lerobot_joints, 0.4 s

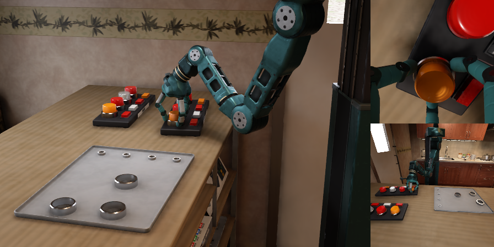R joints 49 20 113 21 -93 148, 401 -313 885, 6 -13 -99, -98 18 -8, 52, tips 0 -31 151, 32 18 151, -30 17 150. Torso joints 626. Base. Camera 390 1317 1405, -1 -95 -31, -100 2 -1
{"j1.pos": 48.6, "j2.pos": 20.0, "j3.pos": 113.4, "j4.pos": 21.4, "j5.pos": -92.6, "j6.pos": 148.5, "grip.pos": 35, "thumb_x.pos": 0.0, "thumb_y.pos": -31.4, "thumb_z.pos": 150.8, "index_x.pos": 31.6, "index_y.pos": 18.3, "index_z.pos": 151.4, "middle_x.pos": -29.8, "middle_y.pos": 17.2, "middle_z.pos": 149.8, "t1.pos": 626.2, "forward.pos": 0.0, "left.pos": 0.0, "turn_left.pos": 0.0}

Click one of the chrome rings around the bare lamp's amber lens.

{"j1.pos": 48.7, "j2.pos": 20.6, "j3.pos": 114.3, "j4.pos": 21.5, "j5.pos": -94.9, "j6.pos": 149.3, "grip.pos": 25, "thumb_x.pos": 0.0, "thumb_y.pos": 9.0, "thumb_z.pos": 127.2, "index_x.pos": -17.7, "index_y.pos": -9.9, "index_z.pos": 114.6, "middle_x.pos": 16.9, "middle_y.pos": -9.6, "middle_z.pos": 116.1, "t1.pos": 625.4, "forward.pos": -0.1, "left.pos": 0.0, "turn_left.pos": 0.0}
